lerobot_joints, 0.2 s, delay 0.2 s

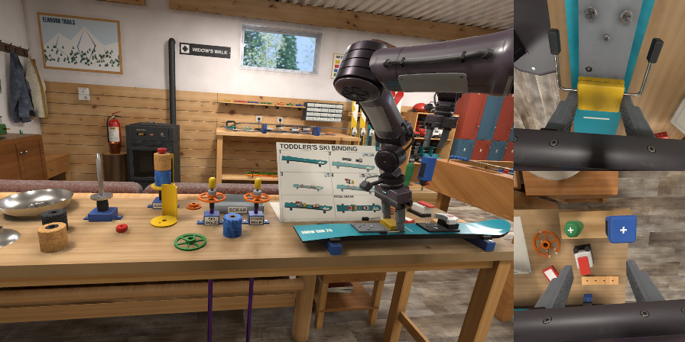R joints 124 46 -130 69 -80 23 -57, 578 -417 285, 9 -3 -100, -26 -96 0, 66. L joints 93 19 -116 96 -53 8 -123, 432 -4 69, -8 -23 -97, 94 -34 0, 51. Torso joints 782. Base. Camera -4 725 385, 85 -46 -24, -46 -88 6
{"right_j1.pos": 124.1, "right_j2.pos": 46.2, "right_j3.pos": -130.2, "right_j4.pos": 69.2, "right_j5.pos": -80.4, "right_j6.pos": 23.3, "right_j7.pos": -56.8, "right_grip.pos": 60, "left_j1.pos": 92.6, "left_j2.pos": 19.2, "left_j3.pos": -115.8, "left_j4.pos": 95.8, "left_j5.pos": -52.9, "left_j6.pos": 7.7, "left_j7.pos": -122.8, "left_grip.pos": 47, "t1.pos": 782.3, "forward.pos": 0.0, "left.pos": 0.0, "turn_left.pos": 0.0}

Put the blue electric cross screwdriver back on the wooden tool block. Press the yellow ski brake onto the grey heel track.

{"right_j1.pos": 118.7, "right_j2.pos": 55.2, "right_j3.pos": -127.3, "right_j4.pos": 88.4, "right_j5.pos": -69.8, "right_j6.pos": 9.5, "right_j7.pos": -45.7, "right_grip.pos": 60, "left_j1.pos": 92.8, "left_j2.pos": 19.3, "left_j3.pos": -115.7, "left_j4.pos": 96.0, "left_j5.pos": -52.9, "left_j6.pos": 7.6, "left_j7.pos": -122.7, "left_grip.pos": 38, "t1.pos": 782.6, "forward.pos": 0.0, "left.pos": 0.0, "turn_left.pos": 0.0}
